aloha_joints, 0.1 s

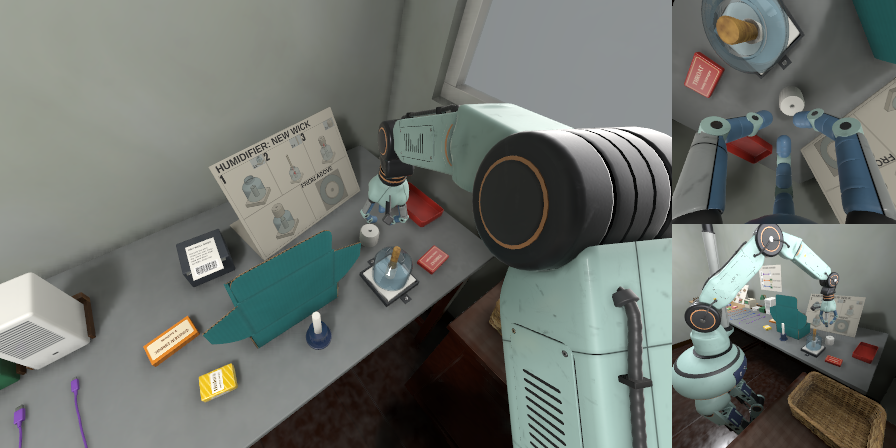R joints -25 37 79 -4 51 -42, 551 260 163, 11 5 -99, 35 93 8, 27, tips 0 -23 144, 18 10 143, -18 10 143. Torso joints 293. Base. Head 17 50. Camera 45 232 720, 61 18 -77, 29 -96 0
[-0.439, 0.651, 1.378, -0.068, 0.887, -0.735, 0.19, 0.000, -0.023, 0.144, 0.018, 0.010, 0.143, -0.018, 0.010, 0.143, 0.293, 0.000, 0.000, 0.000, 0.291, 0.874]

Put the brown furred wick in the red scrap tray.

[-0.431, 0.475, 1.657, -0.083, 0.690, -0.413, 0.19, 0.000, -0.025, 0.146, 0.020, 0.011, 0.146, -0.020, 0.012, 0.145, 0.292, 0.000, 0.000, 0.000, 0.291, 0.874]
